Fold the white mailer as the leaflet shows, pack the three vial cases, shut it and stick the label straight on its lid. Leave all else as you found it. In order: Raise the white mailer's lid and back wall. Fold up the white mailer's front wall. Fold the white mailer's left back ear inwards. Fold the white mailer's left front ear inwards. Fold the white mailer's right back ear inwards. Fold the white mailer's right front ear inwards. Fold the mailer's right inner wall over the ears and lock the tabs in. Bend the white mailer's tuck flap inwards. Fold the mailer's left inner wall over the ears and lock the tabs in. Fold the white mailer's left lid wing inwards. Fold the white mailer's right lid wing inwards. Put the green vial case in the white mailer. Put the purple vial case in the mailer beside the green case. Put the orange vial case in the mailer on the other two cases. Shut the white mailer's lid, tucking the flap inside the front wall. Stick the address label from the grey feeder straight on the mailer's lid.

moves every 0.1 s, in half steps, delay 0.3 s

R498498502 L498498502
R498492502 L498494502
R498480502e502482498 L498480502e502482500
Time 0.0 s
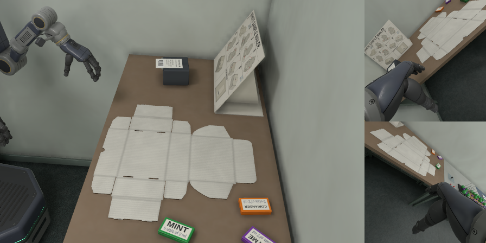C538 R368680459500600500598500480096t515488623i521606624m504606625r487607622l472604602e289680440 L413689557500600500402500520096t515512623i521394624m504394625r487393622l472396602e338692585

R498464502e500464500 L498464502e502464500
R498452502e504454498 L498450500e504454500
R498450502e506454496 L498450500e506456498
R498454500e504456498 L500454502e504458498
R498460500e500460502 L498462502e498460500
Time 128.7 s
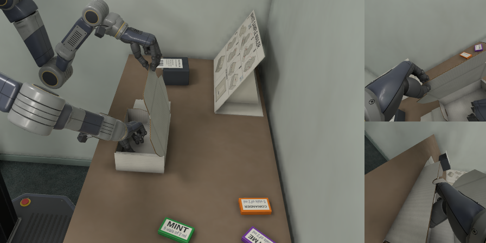C538 R472717489543590501507495600058t515511624i524583625m506583625r490540566l478539559e430618409 L483653516533593484406534504000t515462624i523449625m508449625r490459557l479459552e396676537

Rt502497500 Le489494457
Le491492456
Ri506512501 Le491490454
Le489486453
Rt502497501 Le489484451
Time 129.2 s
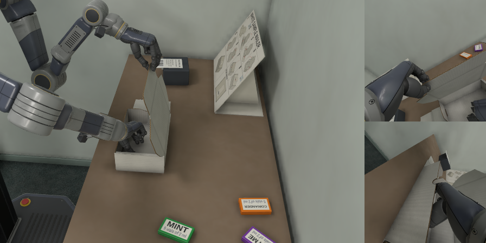C538 R472717489543590501507495600058t515511624i524583625m506583625r490540566l478539559e430618409 L483653516533593484406534504000t515462624i523449625m507449625r490457556l478459551e394674526

Le489480449
R498530502t500502500i502507499m500499500 Le489476447
Rt500509500i500501499m500496500r500500499l501500499 Le489472445
R500528500t500516498i500496499m500493499r500500497l501500497 L502500502500498498500e487472447
Rt502521498i500494500m500492499 L498504502499498486500e465500482
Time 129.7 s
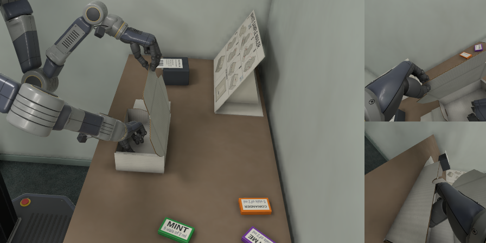C538 R471717488543590502507495600059t516509625i524583626m506583625r490540566l478539559e430618409 L483653516533593484406534504000t515462624i523449625m507449625r490457556l478459551e391670512

Rt502512499i501494500m500497499r500500497 L494506502498500472500
R500526498t502500500i502496500m500501500r500500497l501500498 L492506502500500466500
Rt501493501i502499501m500504501l501501498 L494508502500500464500
R500528496t501492501i503500501m500504501r500500497l500500498 L498508502498500464500
Rt501491501i503502501m500503501r500501498l500501498 L502508504498500464500
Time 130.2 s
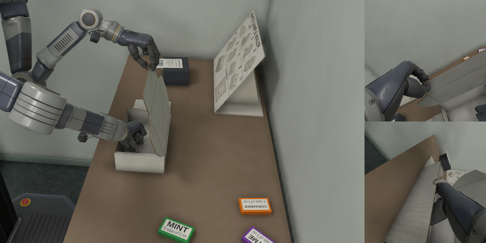C538 R471717489543590501507496600039t514524623i521580624m506577624r490540562l479539556e430618410 L482653516549586484413550504000t515462624i523449625m507449625r490457556l478459551e379673513

R500530492t501491501m500502500l500501499 L512508503498500462500
Rt501491501i503503501m500502500r500501501l500500501 L522506503498498462500
Rr500501502l500499502 L530508502498498462500
Rt502492501i503503501r500500503l500499503 L538514502498500462500
Rt502492501m500501500 L546528501498502464500
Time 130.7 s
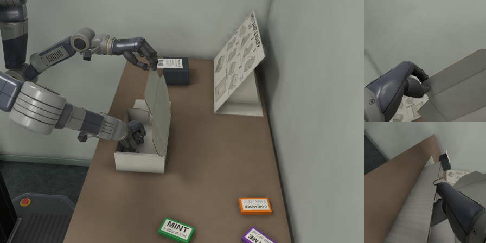C538 R471717489543590501507496600045t513520623i521579624m506581625r490541560l479540554e430618410 L485653516577561484438579502000t516461624i524446626m508449626r490457556l478459551e365682540

Rr500500502l501500502 L552548499498502466500
L554570499500500472500t501485494i497514494m497514492e510488407
Ri503503501r500500502 L552580499501498480500
R500530494l500500501 L546578499499500486500i497512495m497516491
L538568500499500490500i498509497
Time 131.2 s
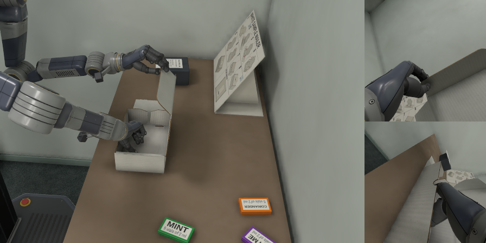C538 R471717489543590501507496600048t513518624i521580624m506582625r490541563l479540557e430618410 L495658516592536482464593502000t516459623i524446626m508447627r490457556l478459551e365681535

L530554500500500492500t502483493m497514492
L524542503498500494500i499507497m501512494
L516532503498500498500
L510526501500500502500i498507497m497514493
hold
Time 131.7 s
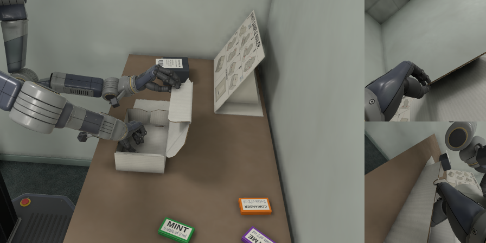C538 R471717489543590501507496600048t513518624i521579624m506583625r490541565l479539558e431618411 L503671515596523482477597501000t516463624i524448625m508447626r490457556l478459551e374677522

hold
Lm504515493
hold
hold
Lt500483493i497509496m503518490
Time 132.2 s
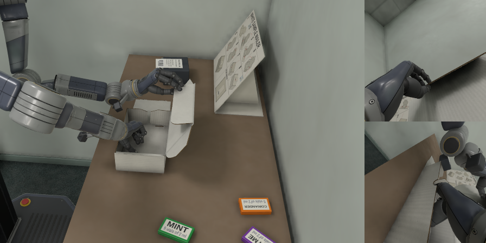C538 R471717489543590501507496600048t513518624i521579624m506583625r490541565l479539558e431618411 L504672515596521482478598501001t515462624i524447625m501445627r490457556l478459551e376677521

hold
Lt501474488i496514493m502523486
Lt503467483i495518492m502526484e495510524
Lm501527483e494514540
Lt503467482e495512542
Le496510538
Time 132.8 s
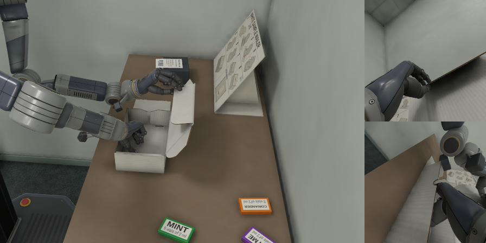C538 R471717489543590501507496600048t513518624i521579624m506583625r490541565l479539558e431618411 L504672515596521482478598501000t516461624i525448625m505445627r490457556l478459551e376678523

Le496510536
Le498508534
Le498506532
L502518500e498506530
Le498506526
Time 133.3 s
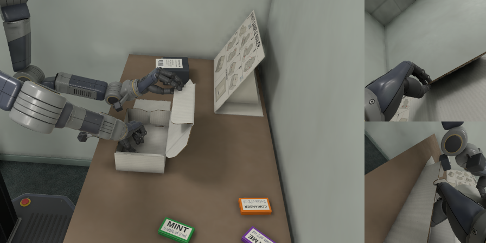C538 R471717489543590501507496600048t513518624i521579624m506583625r490541565l479539558e431618411 L505672515596521482479598500000t516461624i526448625m506446627r490457556l478459551e375680532

Li493518491e500504526
hold
L498512500502500508500t501478490i495512494m498517490e493504524
L484490503501500516500t500495498i500503499m500504498
L470468504501500522500t501501500i502499500m500499500
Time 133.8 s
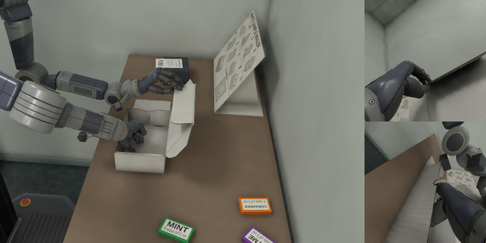C538 R471717489543590501507496600048t513518624i521579624m506583625r490541565l479539558e431618411 L505672515596521482479598500000t516460624i524448625m506446627r490457556l478459551e376681538

L464456504501500524500t500502500i502498500m500497500
L464456504501502520500t500503500i501496500m500496500
L468468502501502512500t500505500i501493500m500493500r500500501l500500501
L474480500500500508500t499513500i499485499m499487499r500502504l500501503
L476484499500500506500t499517501i500483500m499483499r500501503l501503504
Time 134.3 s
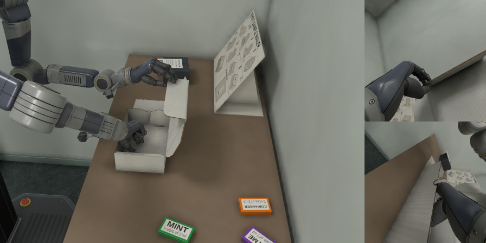C538 R471717489543590501507496600048t513518624i521579624m506583625r490541565l479539558e431618411 L496662516591537482463593502005t516464624i526444625m507443626r490457556l478459551e367682545

L476482501500500504500t499513500i499487500m499488499r500502506l501502505
L472482502500500504500i498493500r500500504l500501503
L462480502500500504500t500502500r500500504l500500502
L452476503500500504500r500500502l500500502
L450478503500500506500r500500502e473490548
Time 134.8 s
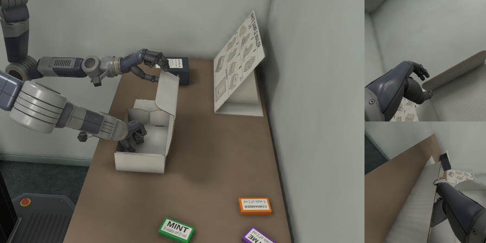C538 R471717489543590501507496600048t513518624i521579624m506583625r490541565l479539558e431618411 L489658516590540482459591502039t515480624i525426625m506426625r490459562l479461556e362681551

L470488502r500500502l501500502
Lr500500502l501500502
L504502500r500501501
Lr500501501
hold
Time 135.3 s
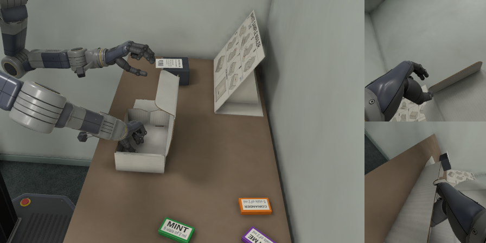C538 R471717489543590501507496600048t513518624i521579624m506583625r490541565l479539558e431618411 L479653516588543482456590502040t515481624i524426625m506426625r490459566l479461559e357680560

hold
L502502500
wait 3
Lt500503501i499495502m500504498
Lt500513501i497485502m499517487
Lt500523500i494476500m499529468
Lt500527498i493477498m500524458
Lt500520497i494484496m501513464
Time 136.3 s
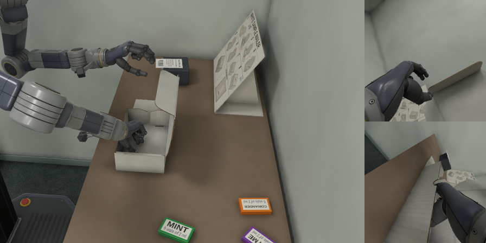C538 R471717489543590501507496600048t513518624i521579624m506583625r490541565l479539558e431618411 L479653516588543482456590502044t515485625i523419627m506432622r490460566l479461560e357680560

Li497492498m501503484
Lm501501494
Lm500500497
hold
hold
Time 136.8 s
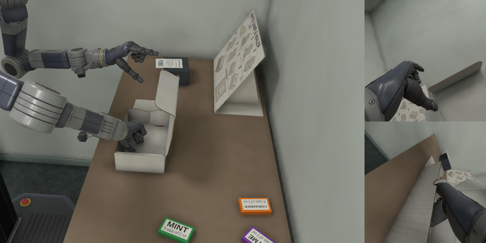C538 R471717489543590501507496600048t513518624i521579624m506583625r490541565l479539558e431618411 L479653516588543482456590502071t515512623i515394624m506457578r490460566l479461560e357680560

hold
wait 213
L495508524504504500500t500486502i499513502
L491512549506508500500t500483500i499517499
L488510559506510498500t500484496i500516497
L489506553506508500500t500488490i500512488e461494478
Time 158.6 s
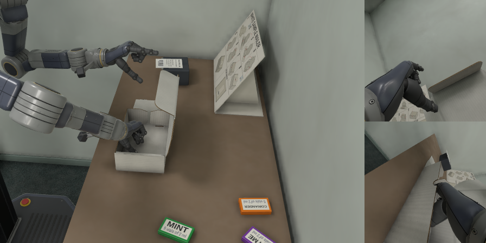C538 R471717489543590501507496600048t513518624i521579624m506583625r490541565l479539558e431618411 L479653517588543482456590502071t515512623i515395624m506457575r490460566l479461560e355679561

L490510541504504506500t501488484i501511484e470500460
L494512534501502512500t500494491i500505491e482502467
L496512536501502514500t501495492i501503493e489500481
L496510536501500512500t500498498i500501500m500500499r500500499e493498486
L494512538501500516500t500500498i500501497r499500500
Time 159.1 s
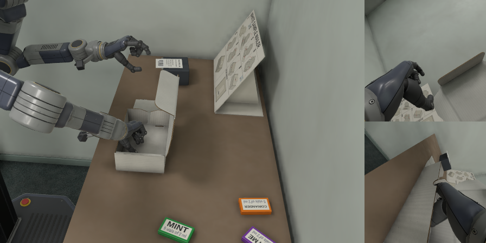C538 R471717489543590500507496600048t513518624i521579624m506583625r490541565l479539558e431618411 L475656531586547479454588510032t516486610i515421610m506457575r490460566l479461560e347678557

L493522545500498526500t499497500i500503499r500500499
L497532548496494532500t500499499i500500499r500500501
L501538542494490536500m500500501r501500500
L504540534492490537500i500499500
L508542526492490537500
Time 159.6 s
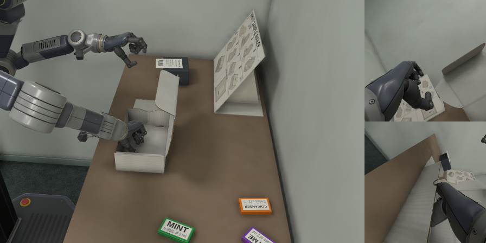C538 R471717489543590500507496600048t513517624i521579624m506583625r490541565l479539558e431618411 L472661541576561479439579509029t516484608i516423608m506457574r490460566l479461560e347678552

L507542520492488537500r499500500
L507538516490486535500
L509536515492484533500
L509536515492482533500
L507538514492480533500
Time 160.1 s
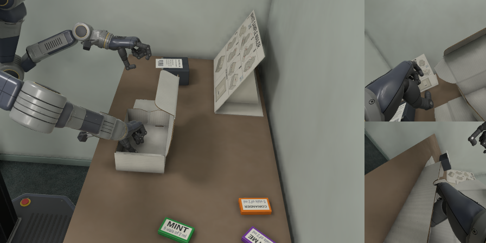C538 R471717489543590500507496600048t513517624i521579624m506583625r490541565l479539558e431618411 L472672549554582480416554496029t516483607i516423608m506457575r490460566l479461560e357681547

L507536514494480530500
L509534511494478530500
L509532511494476528500
L507530510496476528500
L507530510498476528500
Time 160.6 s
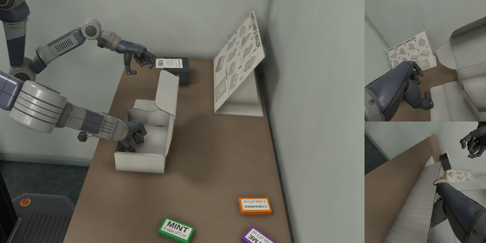C538 R471717489543590500507496600048t513517624i521579624m506583625r490541565l479539558e431618411 L473683554531593481406527477029t516483607i516423608m506457575r490460566l479461560e368682545

L507530512500474526500
L507532512502472526500
L507532512502472526500
L507530510501472524500
L507528510503472524500
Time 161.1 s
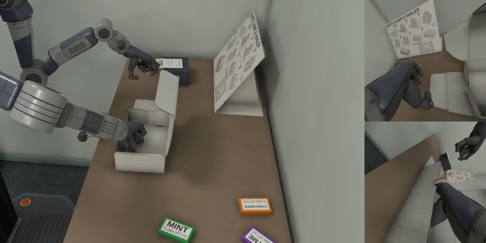C538 R471717489543590500507496600048t513517624i521579624m506583625r490541565l479539558e431618411 L473691557511598483411502453029t516483607i516423608m506457575r490460566l479461560e379681543

L505528512507472524500
L503534510507472522500
L498546508503468514500
L494558506500464506500
L492566506500464502500
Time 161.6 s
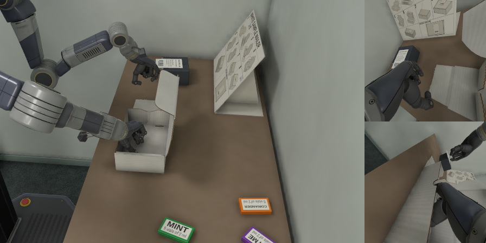C538 R471717489543590500507496600048t513517624i521579624m506583625r490541565l479539558e431618411 L474699560492599487429485431029t516483607i516423608m506457575r490460566l479461560e390678540

L492558506500470502500
L496530504500484500500
L500508500
hold
L502500500
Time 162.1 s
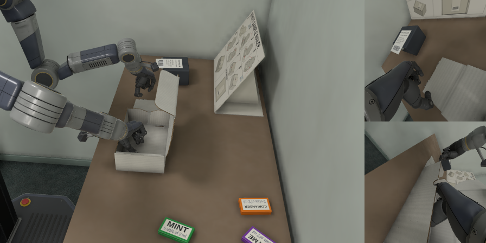C538 R471717490543590500507496600048t513517624i521579624m506583625r490541565l479539558e431618411 L472714562492598484454482413029t516483607i516423608m506457575r490460566l479461560e388679539

hold
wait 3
L502514498
L502530496
L500536496
L502530494
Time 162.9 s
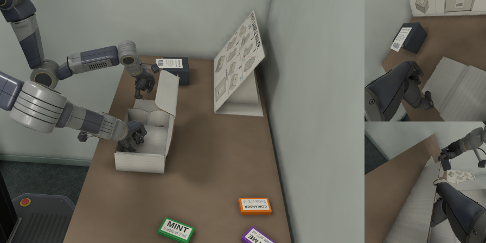C538 R471717489543590500507496600048t513517624i521579624m506583625r490541565l479539558e431618411 L472714562492598484454483413029t516483607i516423608m506457575r490460566l479461560e388679539

L501518490
L501506488
L499502486
L499502486
hold
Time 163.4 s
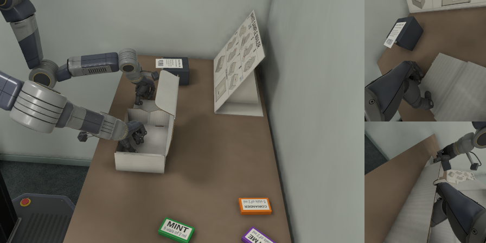C538 R471717489543590500507496600048t513517624i521579624m506583625r490541565l479539558e431618411 L472721560492598484454483413029t516483607i516423608m506457575r490460566l479461560e386679540

L502502492
Li501504500
Li501505500
Li501506499
hold
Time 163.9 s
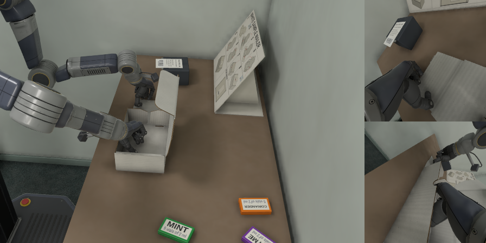C538 R471717490543590500507496600048t513517624i521579624m506583625r490541565l479539558e431618411 L472721558493599485454483413031t516483607i515419608m506457575r490460566l479461560e386679539

L501502490i501507499
L501502490i501508499
hold
Li501509499
Li502510498
hold
L501498490i502511498
L501494490i502511498
L501488490i502512498
L501484488i502512497
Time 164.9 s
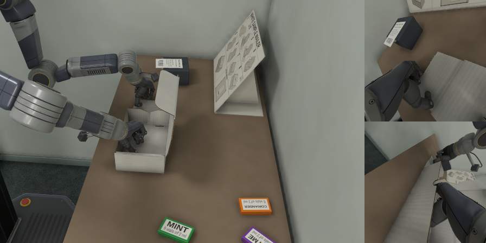C538 R471717490543590500507496600049t513517624i521578624m506583625r490541565l479539558e431618411 L472721558493599485454483413031t516483607i516419608m506457575r490460566l479461560e386679539

L501484488i502512497
L501484486i502512497
L501478484i502512497
L501474484
L499474484500502502500
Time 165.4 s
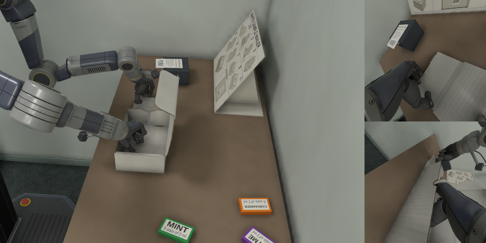C538 R471717490543590500507496600049t513517624i521578624m506583625r490541565l479539558e431618411 L472717558493599485454483413029t516483607i516422607m506457575r490460566l479461560e387679539

L499474482
L499470480i501506499
L499468478
L499466476i500503500
L498466474i500502501
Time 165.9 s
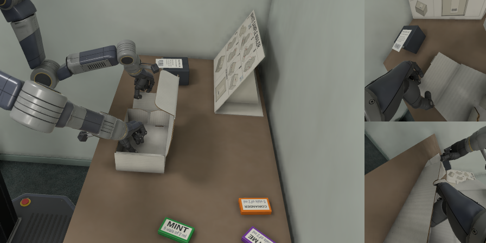C538 R471717490543590500507496600049t513517624i521578624m506583625r490541565l479539558e431618411 L472708555492599485454483413027t516483607i517428606m506457575r490460566l479461560e389678538

L498466470i500501501
L498468468i500500501
L498468466i500499500
L500470466
L500474464i500499499
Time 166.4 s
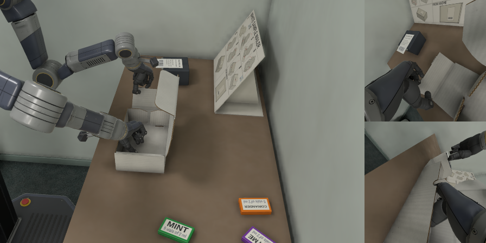C538 R471717490543590500507496600048t513517624i521579624m506583625r490541565l479539558e431618411 L471699549492599485454483413027t516483607i517427608m506457575r490460566l479461560e392677536

L500478460
L500488460
L500500460i500501500
L500516464i500500501
L500530470
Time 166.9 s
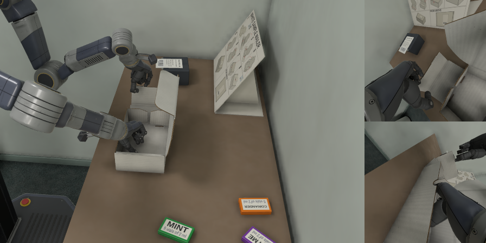C538 R471717490543590500507496600048t513517624i521579624m506583625r490541565l479539558e431618411 L471692539492599485454483413029t516483607i516424607m506457575r490460566l479461560e395676532

L501534478
L499532482i500501500
L501520490
hold
hold
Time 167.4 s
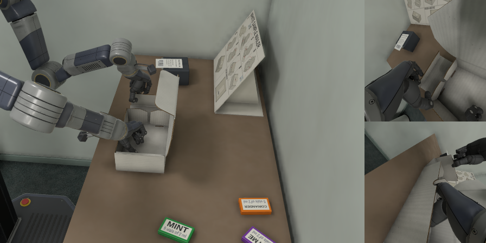C538 R471717490543590500507496600048t513517624i521579624m506583625r490541565l479539558e431618411 L471699531492599485454483413029t516483607i516423608m506457575r490460566l479461560e393676532

hold
L501492518
L502484538i500500499e502500500
L505488548
L505494548
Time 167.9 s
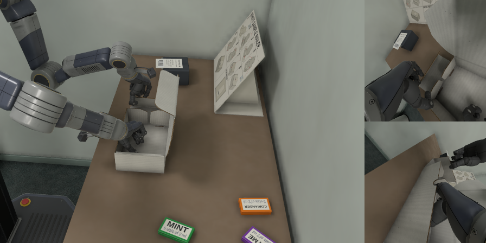C538 R471717490543590500507496600048t513517624i521579624m506583625r490541565l479539558e431618411 L471699533492599485454483413029t516483607i516423608m506457575r490460566l479461560e393676532

L503500550i500501500
L503502550
L505504550
L505506550
L503498556i500499501
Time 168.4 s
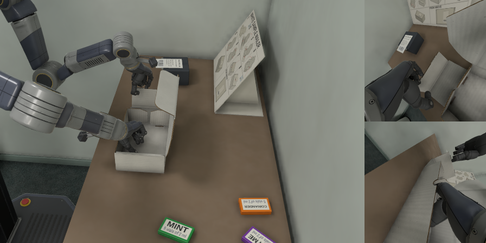C538 R471717490543590500507496600048t513517624i521579624m506583625r490541565l479539558e431618411 L471697546492598485454483413029t516483607i516423607m506457575r490460566l479461560e393677534

L503490558
L504490538
hold
hold
hold
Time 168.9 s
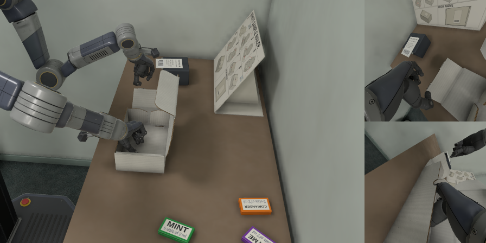C538 R471717490543590500507496600048t513517624i521579624m506583625r490541565l479539558e431618411 L472696559492598485454482413029t516483607i516422608m506457575r490460566l479461560e395677537

hold
hold
L500502498
hold
hold
L502502500
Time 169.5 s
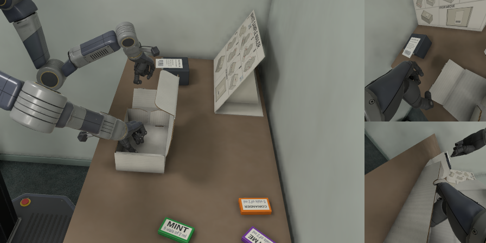C538 R471717490543590500507496600048t513517624i521579624m506583625r490541565l479539558e431618411 L472696559492599485454483413029t516483607i516422608m506457575r490460566l479461560e394677537

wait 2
Lt501502504i500497505m500500504
Lt502509512i501488514m499495522
Lt501519516i502478516m499472544
Lt498525512i504477510m500448544
Lt499519505i505486502m501448527
Lt498510500i503497500m501467509
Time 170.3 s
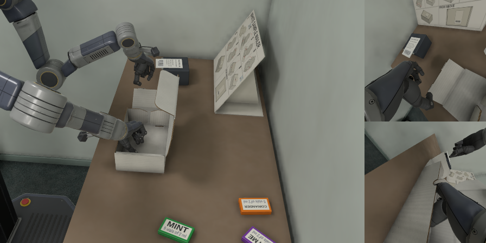C538 R471717490543590500507496600048t513517624i521579624m506583625r490541565l479539558e431618411 L472696559492599485454483413047t518492619i517409622m505452598r490460566l479461560e394677537

Lt499504499i504499500m501482500
Li503499500
hold
L498500498498502498500t500493501i501510501m500507499
L491498491494506492500t500488501i500512501m500512500
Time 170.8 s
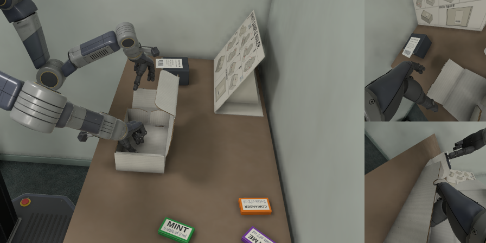C538 R471717490543590500507496600048t513517624i521579624m506583625r490541565l479539558e431618411 L472696559492599485454483413096t515512623i523394624m506396626r490460566l479461560e394677537

L487500485491510489500t500487501i500512500m500512500
L487508487489510489500t500487500i500511499m500513500
L491514491488508493500t500487500i500511500m500512500
L498520494488504497500t500491500i500504500m500504500r500500499
L500526496490500499500t500498500i500503500m500501500r501500500
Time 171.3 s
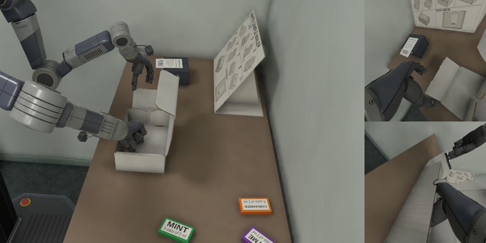C538 R471717490543590500507496600048t513517624i521579624m506583625r490541565l479539558e431618411 L470696557498598479447481417075t515498624i524409625m506408625r490460566l479461560e388679538

L499528490492502500500t500494500i500504500m500503500
L499526482492504500500t501481498i499511500m500511499r500499498l500500498
L498526474492506498500t500499500i500501500m500501500r499500500l500499500
L498526470494510496500i500498500m500499500l500500501
L498524468496512496500m500497501r500500501l500500501
